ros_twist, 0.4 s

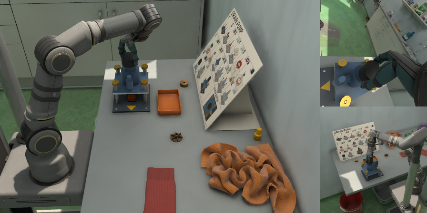R 321 298 175, 0 0 -100, -65 76 0, 61, tips 13 2 105, 18 76 106, 3 76 105. Base. Camera 410 -754 809, 1 77 -63, 100 -3 -1

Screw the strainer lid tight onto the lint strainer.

twist: {linear: {x: -0.002, y: 0.002, z: -0.002}, angular: {x: 0.00, y: -0.01, z: -1.09}}
gripper: {position: 0.054}
thumb: {thumb_x: -0.001, thumb_y: 0.006, thumb_z: 0.000}
index: {index_x: 0.000, index_y: -0.005, index_z: 0.000}
middle: {middle_x: 0.001, middle_y: 0.000, middle_z: 0.000}
cmd_vel: {linear: {x: 0.000, y: 0.000}, angular: {z: 0.000}}
